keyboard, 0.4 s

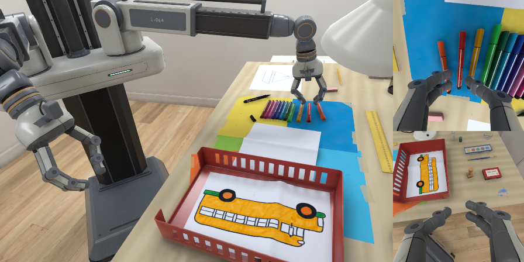R -234 303 356, 51 82 -28, -48 0 -88, 25, tips 0 -22 145, 12 21 147, -12 21 146. L 342 454 824, 16 99 -4, -92 17 34, 22, tips 0 21 146, 12 -19 147, -12 -19 147. Camera 496, -7 55 84, 99 12 0

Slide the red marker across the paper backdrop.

R> x1 L> d1 f18 w1
